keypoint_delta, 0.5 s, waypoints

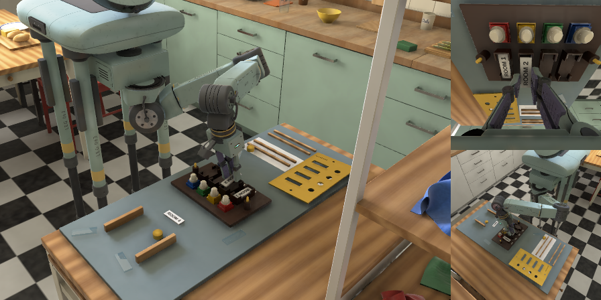R 30 686 993, 18 97 16, -68 0 73, 19. Base. Camera 770, 1 53 85, 100 -1 0

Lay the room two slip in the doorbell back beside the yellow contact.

R500513500494500507507500493 B500500500
